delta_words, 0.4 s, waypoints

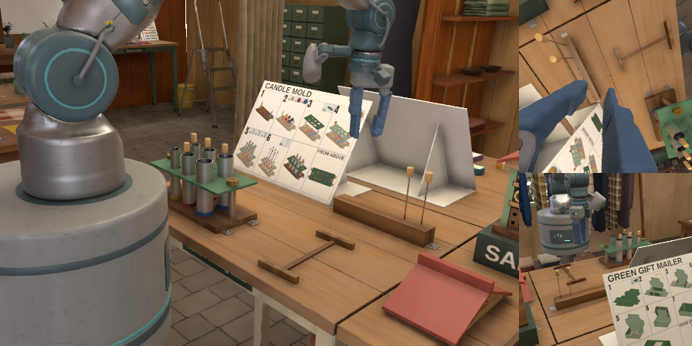R 225 277 1083, -1 100 0, -100 -1 -6, 30. Base. Camera 522, 1 33 94, 100 -3 0

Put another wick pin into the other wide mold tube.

R right 139 down 38 near 42 tipaway 0 B500500500
